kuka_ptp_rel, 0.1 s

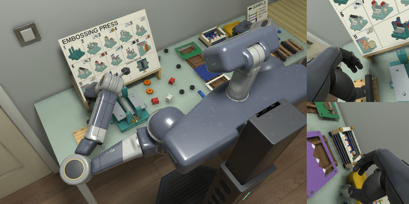R joints 45 44 11 76 30 -86 -79, 511 -571 101, 27 -34 -90, 91 40 12, 33, tips 15 23 124, 23 71 125, 7 71 125, -10 40 66, -22 39 60. L joints 76 85 -71 122 62 -92 60, 432 309 201, 0 0 -100, -94 -35 0, 37, tips 15 -20 124, 24 -72 125, 6 -73 125, -10 -40 66, -21 -39 59. Torso joints 528. Base. Camera -264 470 1124, 50 -30 -81, -52 -86 0

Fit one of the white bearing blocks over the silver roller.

R: PTP_REL {A1 0.35, A2 1.86, A3 0.27, A4 -3.58, A5 -0.78, A6 1.67, A7 0.71}
R: GRIP(32.7)
L: GRIP(37.2)
